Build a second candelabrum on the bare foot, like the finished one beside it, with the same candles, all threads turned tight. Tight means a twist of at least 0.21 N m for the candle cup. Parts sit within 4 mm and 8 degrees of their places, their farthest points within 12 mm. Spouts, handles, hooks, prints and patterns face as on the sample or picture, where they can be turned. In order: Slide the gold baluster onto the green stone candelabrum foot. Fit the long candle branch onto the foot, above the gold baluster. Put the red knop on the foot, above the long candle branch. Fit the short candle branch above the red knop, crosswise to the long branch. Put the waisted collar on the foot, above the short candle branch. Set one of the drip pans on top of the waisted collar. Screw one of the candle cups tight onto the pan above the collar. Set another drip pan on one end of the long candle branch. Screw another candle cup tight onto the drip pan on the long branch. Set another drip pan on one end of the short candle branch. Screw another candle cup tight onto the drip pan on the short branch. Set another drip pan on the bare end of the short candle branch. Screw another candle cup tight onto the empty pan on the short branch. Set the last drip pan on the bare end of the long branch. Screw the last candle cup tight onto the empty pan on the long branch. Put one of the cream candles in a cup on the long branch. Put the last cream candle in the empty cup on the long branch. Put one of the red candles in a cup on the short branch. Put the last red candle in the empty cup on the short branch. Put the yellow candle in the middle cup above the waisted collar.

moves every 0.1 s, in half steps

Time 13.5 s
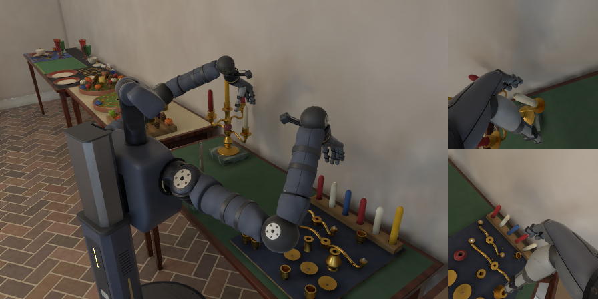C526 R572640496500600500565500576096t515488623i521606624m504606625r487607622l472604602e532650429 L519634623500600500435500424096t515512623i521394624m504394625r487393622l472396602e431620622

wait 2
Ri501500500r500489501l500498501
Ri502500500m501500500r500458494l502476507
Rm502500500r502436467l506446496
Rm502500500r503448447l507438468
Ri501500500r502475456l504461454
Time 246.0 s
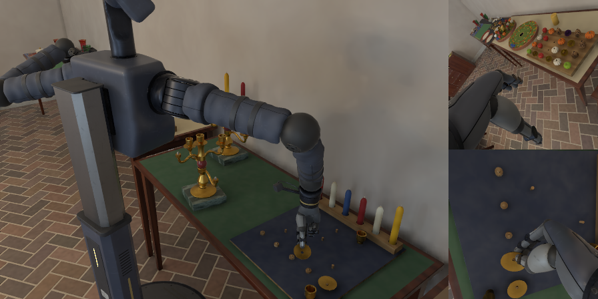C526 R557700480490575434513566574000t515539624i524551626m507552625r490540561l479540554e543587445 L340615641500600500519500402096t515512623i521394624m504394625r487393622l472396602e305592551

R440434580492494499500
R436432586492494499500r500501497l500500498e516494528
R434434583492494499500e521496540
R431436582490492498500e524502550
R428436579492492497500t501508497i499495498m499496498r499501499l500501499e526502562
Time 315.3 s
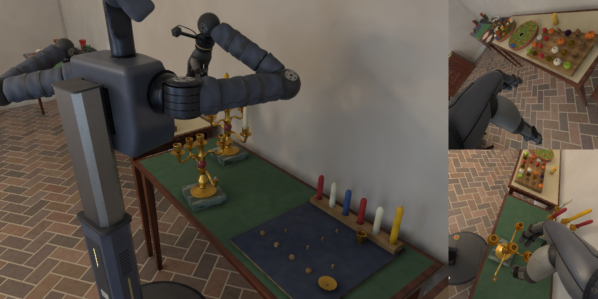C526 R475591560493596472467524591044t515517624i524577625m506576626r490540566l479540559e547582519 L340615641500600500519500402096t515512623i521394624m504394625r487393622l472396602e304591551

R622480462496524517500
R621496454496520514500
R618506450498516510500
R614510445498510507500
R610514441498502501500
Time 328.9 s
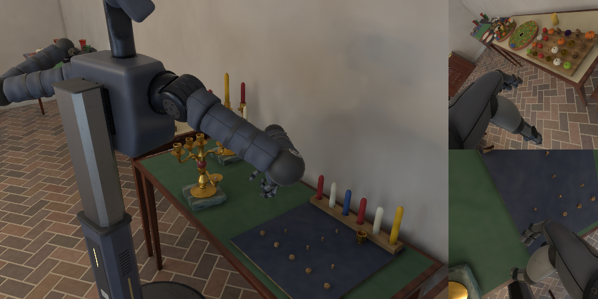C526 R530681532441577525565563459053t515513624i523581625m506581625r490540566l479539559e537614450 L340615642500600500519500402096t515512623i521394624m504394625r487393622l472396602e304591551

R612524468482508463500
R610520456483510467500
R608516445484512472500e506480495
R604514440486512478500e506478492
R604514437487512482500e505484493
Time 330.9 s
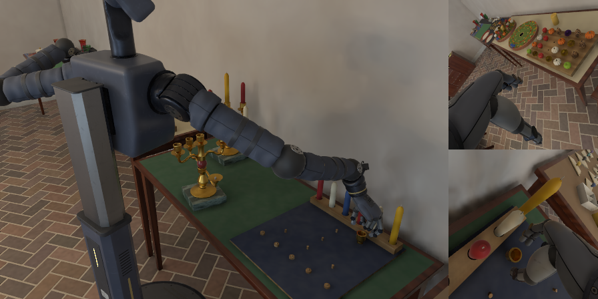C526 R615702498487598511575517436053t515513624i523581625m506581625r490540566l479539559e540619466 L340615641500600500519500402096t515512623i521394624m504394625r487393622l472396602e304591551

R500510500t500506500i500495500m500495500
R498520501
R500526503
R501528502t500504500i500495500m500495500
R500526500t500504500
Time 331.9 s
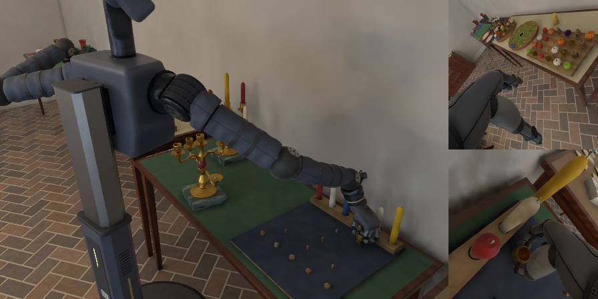C526 R615711498487598511575517436029t515525624i523568625m506568625r490540566l479539559e539623472 L340615641500600500519500402096t515512623i521394624m504394625r487393622l472396602e304591551

Rt500501500i500496500m500495500
Rt500499500i500495500m500501500
Rt500503500i500499500m500499500
Rt500511498i500499499m500497499r500500499l500500499
Ri500499499r500500497l500500497
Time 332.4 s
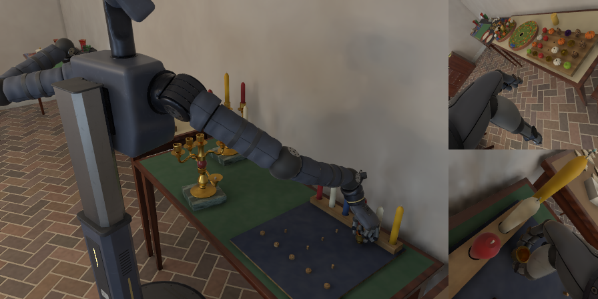C526 R615711498487598511575517436026t515526625i524567625m506567626r490540566l479539559e539623472 L340615641500600500519500402096t515512623i521394624m504394625r487393622l472396602e304591551

R500492500t501509498l501500497
R500480500t501508498i499496499m500495498r500500497
R500458500t501509498i499495499m500494498r500500497l501501498
R500436500l500500498e512464461
R500410500t500511498i499494499m500493498r500500497l500500498
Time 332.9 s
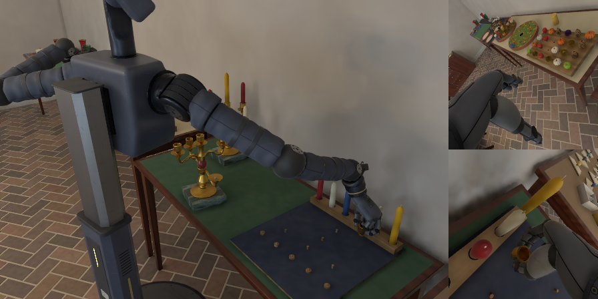C526 R615700498487599511575517436025t516527624i524566625m506567626r490540561l479539555e541619466 L340615641500600500519500402096t515512623i521394624m504394625r487393622l472396602e304591551

R498390501500498500500t500513497i499493499r500500497l500500498
R497378505501496502500t500514496i499493498m500492497l500501498
R497374508500494503500r500501497l500501498
R498372513498492501500l500501498
R495372515498490501500
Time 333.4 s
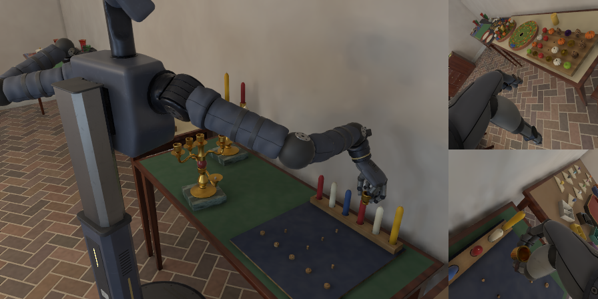C526 R614667500487599510578517440024t515527624i524566625m506566625r491541557l479541552e543605455 L340615641500600500519500402096t515512623i521394624m504394625r487393622l472396602e304591551

R493372519498486501500r499501499l500501499
R490376525500482503500
R486378533498476501500e510464499
R481382542497470503500r500502499e512466508
R474390556497458503500e511480517
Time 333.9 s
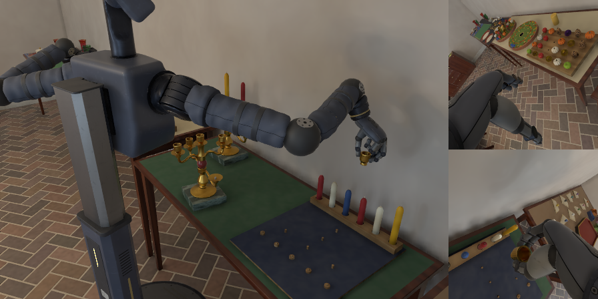C526 R610634509484599504589517458024t515527624i524566625m506566625r490542556l478541551e545594453 L340615641500600500519500402096t515512623i521394624m504394625r487393622l472396602e304591551

R466402568497448503500e512488524
R459426575496442501500
R453444574496438501500
R446456572500434503500
R442462565501434504500
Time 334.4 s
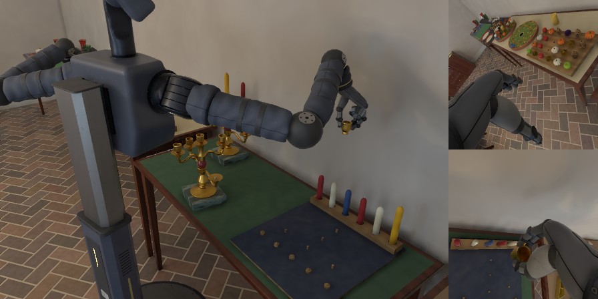C526 R597617527483598492598518513024t515527624i524566625m506566625r490543556l478541551e548592459 L340615641500600500519500402096t515512623i521394624m504394625r487393622l472396602e304591551

R436468557502436506500
R431472551502436506500
R426480542502436506500
R422488535502436509500
R418500530501434507500
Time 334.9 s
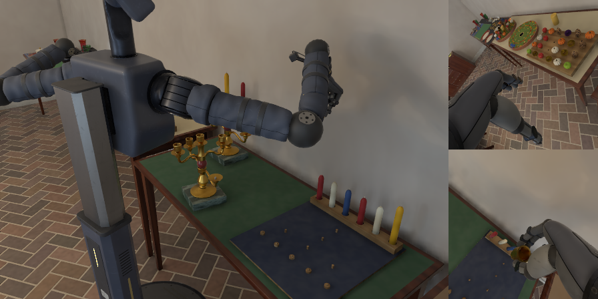C526 R577611539485597483572522566024t515527624i524566625m506566625r490543556l478541551e548592460 L340615641500600500519500402096t515512623i521394624m504394625r487393622l472396602e305591551

R414508529502434506500
R413516524501436504500
R412522523501436502500
R410530521501436502500e496508493
R408536518503436503500e496510495
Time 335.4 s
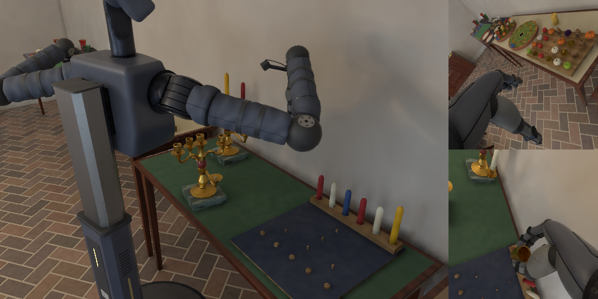C526 R553617545497597478520522595024t515527624i524566625m506566625r490543556l478541551e548594459 L340615641500600500519500402096t515512623i521394624m504394625r487393622l472396602e304591551

R404544514503436503500e496516501
R401550511501434502500e496522501
R397556506501434502500
R396562502501436502500
R394566496503438503500
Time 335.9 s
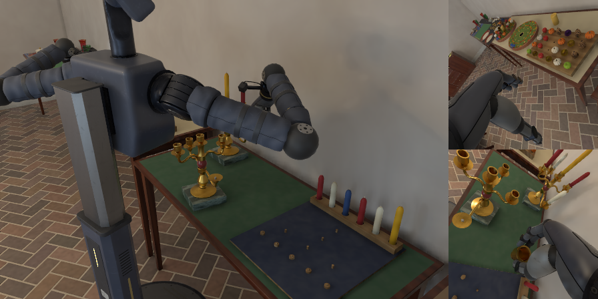C526 R526632546509598481461521590024t515527624i524566625m506566625r490543556l478541551e546601460 L340615641500600500519500402096t515512623i521394624m504394625r487393622l472396602e304591551

R393570491503440503500
R396572489503442503500
R399574486503446503500
R403574485501450502500
R409572486501454502500
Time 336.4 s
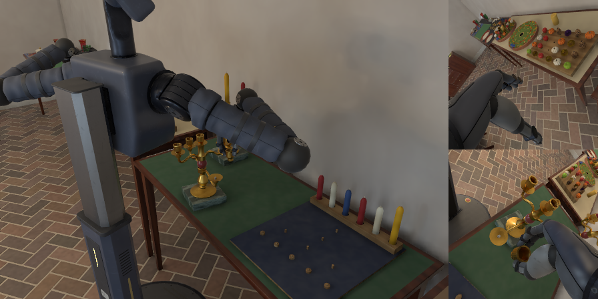C526 R499652543515598489421519559024t515527624i524566625m506566625r490543556l478541551e543613464 L340615641500600500519500402096t515512623i521394624m504394625r487393622l472396602e304591551

R426564487501462502500
R444554487501472502500
R467538492501482502500
R483524496
R493512498498498501500
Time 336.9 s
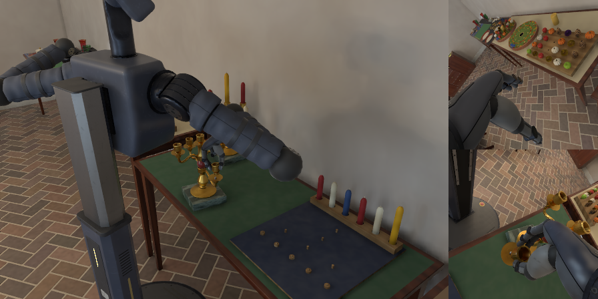C526 R488663540516598492411518543024t515527624i524566625m506566625r490543556l478541551e539621467 L340615641500600500519500402096t515512623i521394624m504394625r487393622l472396602e304591551

hold
hold
hold
R500508500505500506500
R499518498509500511500
R500516497506500508500
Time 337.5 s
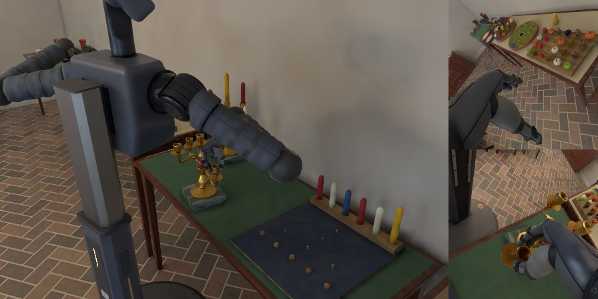C526 R488666541512599495411513543024t515527624i524566625m506566625r490543556l478541551e538621464 L340615641500600500519500402096t515512623i521394624m504394625r487393622l472396602e305591551

R500510497
R500508500
R498508501m500491496
R500506500
hold
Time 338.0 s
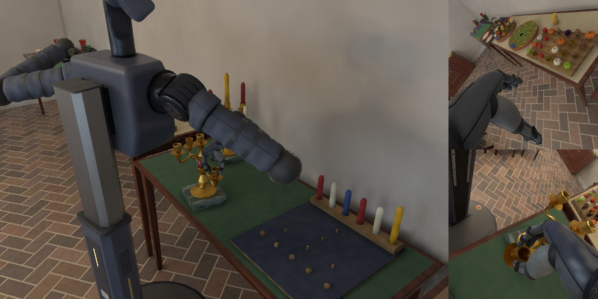C526 R487668540511599496410511543024t515527624i524566625m506566625r490543556l478541551e538621463 L340615641500600500519500402096t515512623i521394624m504394625r487393622l472396602e305591551

hold
R503502500500520500500
R503502500500542500500
R503502500500566500500
R503502500500578500500
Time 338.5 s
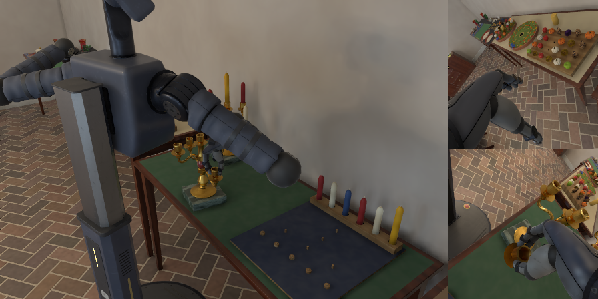C526 R488668540509599493426511566024t515527624i524566625m506566625r490543556l478541551e536621458 L340615641500600500519500402096t515512623i521394624m504394625r487393622l472396602e304591551

R503500500500554500500
hold
R503502500500504500500t502513497
hold
Rt501510498i499495499m500493498
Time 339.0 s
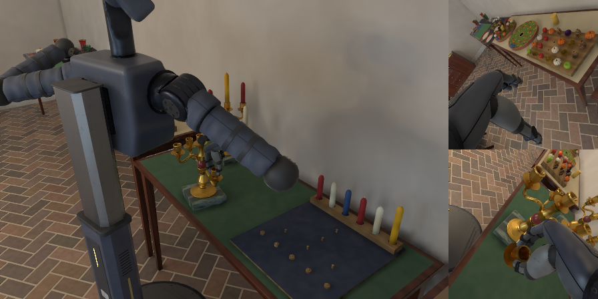C526 R488668540507599491444511582024t516527624i524566625m506567625r490543556l478541551e534621455 L340615641500600500519500402096t515512623i521394624m504394625r487393622l472396602e305591551

R502502499500498500500t500503499i500498499m500498499
R502502499500494500500t499499500i500501500m500501500
R502502499500488500500t499498500i500502500m500502500
R500500500499474498500t499497500i500503500m500503500
R500500500496438495500i500502500m500502500
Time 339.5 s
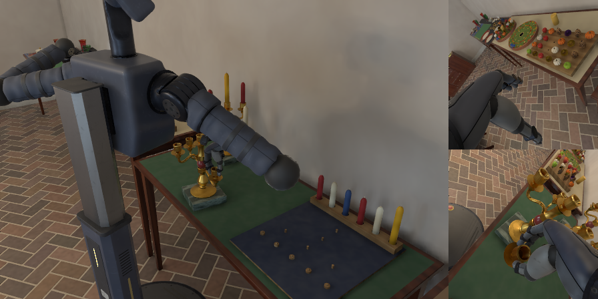C526 R488668540508599492436512576029t515525624i524569625m506569625r490543556l478541551e535621456 L340615641500600500519500402096t515512623i521394624m504394625r487393622l472396602e304591551

R500500500494402492500
R498498501494386490500
R497498500495382488500
R496498498498382486500
R497498497500382487500
